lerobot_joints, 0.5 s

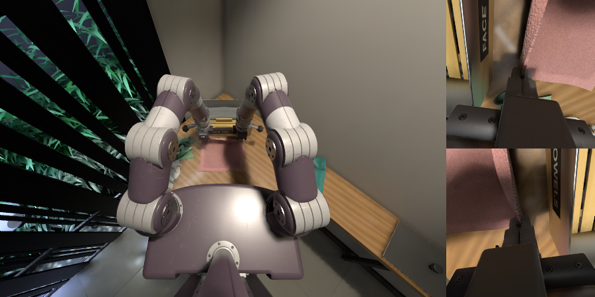R joints -13 58 15 88 1 19 -77, 473 -92 860, 1 1 -100, 100 -1 1, 6. L joints -12 53 24 82 1 20 -79, 472 98 860, 1 -1 -100, -100 1 -1, 5. Torso joints 806. Base. Head 0 63. Camera 8 0 1662, 45 0 -89, 0 -100 0
{"right_j1.pos": -13.1, "right_j2.pos": 57.6, "right_j3.pos": 15.0, "right_j4.pos": 87.8, "right_j5.pos": 0.8, "right_j6.pos": 18.8, "right_j7.pos": -77.4, "right_grip.pos": 7, "left_j1.pos": -12.4, "left_j2.pos": 53.2, "left_j3.pos": 23.8, "left_j4.pos": 82.4, "left_j5.pos": 0.6, "left_j6.pos": 19.9, "left_j7.pos": -78.6, "left_grip.pos": 5, "t1.pos": 805.9, "forward.pos": 0.0, "left.pos": 0.0, "turn_left.pos": 0.0, "pan.pos": 0.1, "tilt.pos": 62.9}

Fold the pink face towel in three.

{"right_j1.pos": -14.9, "right_j2.pos": 54.4, "right_j3.pos": 19.0, "right_j4.pos": 94.1, "right_j5.pos": -0.9, "right_j6.pos": 11.9, "right_j7.pos": -73.4, "right_grip.pos": 8, "left_j1.pos": -13.2, "left_j2.pos": 49.9, "left_j3.pos": 27.9, "left_j4.pos": 88.4, "left_j5.pos": 0.3, "left_j6.pos": 13.3, "left_j7.pos": -78.3, "left_grip.pos": 4, "t1.pos": 805.9, "forward.pos": -0.1, "left.pos": 0.0, "turn_left.pos": 0.0, "pan.pos": 0.2, "tilt.pos": 62.9}
